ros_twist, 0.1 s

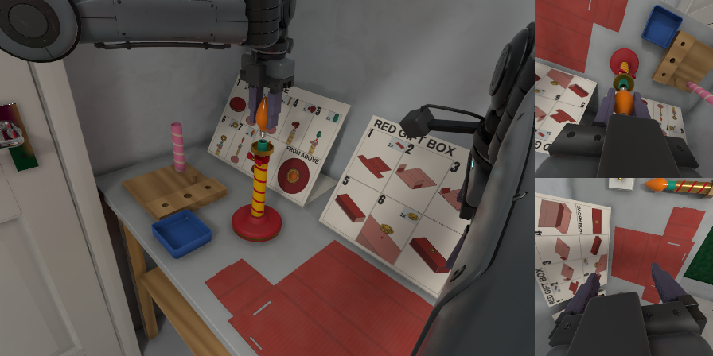R 426 -199 296, 33 4 -94, -89 -32 -33, 94. L 464 206 289, 0 -1 -100, -18 98 0, 31. Base. Camera 33 -230 540, 61 58 -54, 72 -69 7

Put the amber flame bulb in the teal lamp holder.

right_twist: {linear: {x: 0.000, y: 0.000, z: 0.000}, angular: {x: 0.00, y: 0.00, z: 0.00}}
right_gripper: {position: 0.094}
left_twist: {linear: {x: 0.000, y: -0.001, z: -0.032}, angular: {x: 0.00, y: 0.00, z: 0.00}}
left_gripper: {position: 0.027}
cmd_vel: {linear: {x: 0.000, y: 0.000}, angular: {z: 0.00}}
